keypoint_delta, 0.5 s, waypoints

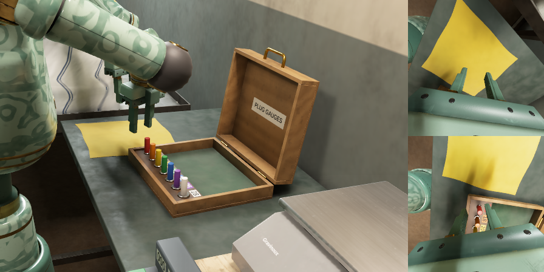R -129 499 1241, -5 99 11, 66 -5 75, 40. L -192 493 1436, 6 100 -1, 66 -3 75, 41. Base. Camera 1426, 3 39 92, 100 -7 0

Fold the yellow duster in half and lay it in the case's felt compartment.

R492531543482496531510500497 L486530559502501484474499520 B500500500
